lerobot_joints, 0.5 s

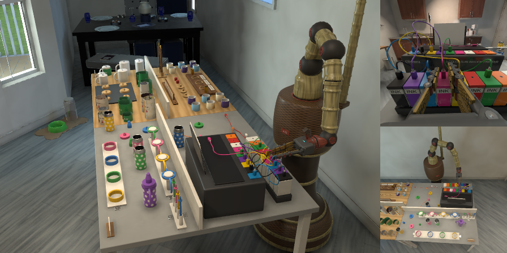R joints -48 25 62 78 -104 77 -16, 593 238 156, 90 -41 -16, -42 -91 2, 24. Torso joints 287. Base. Camera 1840 1162 1102, -55 -69 -47, -78 63 -1
{"j1.pos": -48.3, "j2.pos": 24.6, "j3.pos": 62.5, "j4.pos": 77.7, "j5.pos": -104.1, "j6.pos": 76.7, "j7.pos": -15.9, "grip.pos": 18, "t1.pos": 287.4, "forward.pos": 0.0, "left.pos": 0.0, "turn_left.pos": 0.0}

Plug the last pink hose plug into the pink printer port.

{"j1.pos": -48.4, "j2.pos": 4.9, "j3.pos": 53.5, "j4.pos": 92.6, "j5.pos": -92.0, "j6.pos": 61.2, "j7.pos": -32.5, "grip.pos": 22, "t1.pos": 287.5, "forward.pos": 0.1, "left.pos": 0.1, "turn_left.pos": 0.0}
